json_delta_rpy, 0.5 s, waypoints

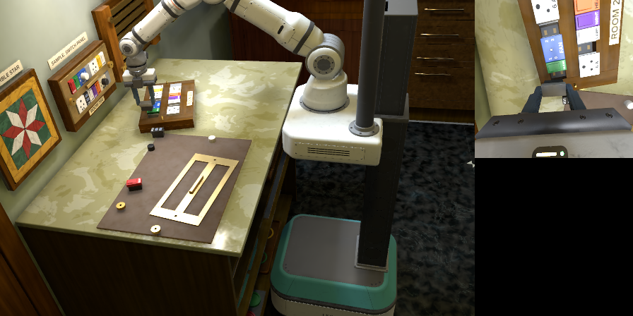R 710 31 114, 0 0 -100, -98 -22 0, 46. Base. Camera -88 1347 940, 27 -75 -60, -96 -27 -9

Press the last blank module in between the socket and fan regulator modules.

{"arm": {"position": {"x": 21.6, "y": -108.2, "z": -12.0}, "rotation": {"roll": -0.3, "pitch": 0.2, "yaw": 5.5}, "grip": 0.33}, "base": {"forward": 0.9, "left": 0.0, "turn_left": 0.0}}
